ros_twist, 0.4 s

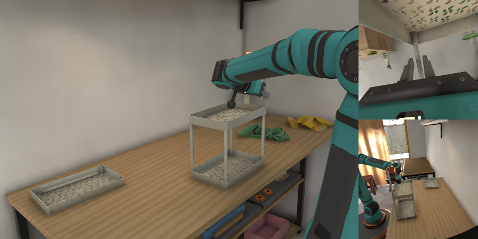R 349 -458 289, -29 -85 -44, 95 -32 -1, 24. Base. Camera -16 685 518, 53 -81 -26, -84 -54 -4

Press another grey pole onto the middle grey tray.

twist: {linear: {x: 0.076, y: 0.153, z: 0.041}, angular: {x: 0.13, y: -0.05, z: 0.00}}
gripper: {position: 0.024}
cmd_vel: {linear: {x: 0.000, y: 0.000}, angular: {z: 0.000}}
